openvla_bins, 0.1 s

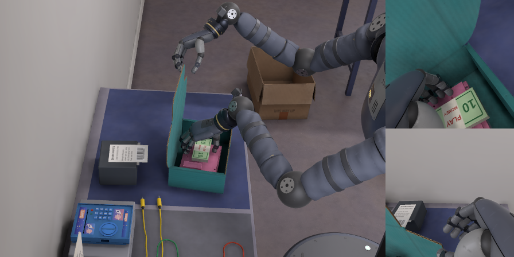R -17 -189 1831, -14 99 -9, -99 -13 8, 25, tips 15 27 124, 21 66 125, 4 66 125, -12 67 122, -27 69 109. L 25 58 1825, -6 72 69, 99 15 -6, 69, tips 14 -4 124, 21 -85 126, 4 -90 125, -13 -85 122, -27 -88 109. Base. Camera 1249, 5 -77 -64

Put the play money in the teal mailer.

128 128 128 128 128 128 65 128 128 128 128 128 128 128 128 128 128 128 128 128 128 128 128 128 128 128 128 128 138 128 123 127 128 130 127 128 130 127 128 128 128 128 128 128 128 128 128
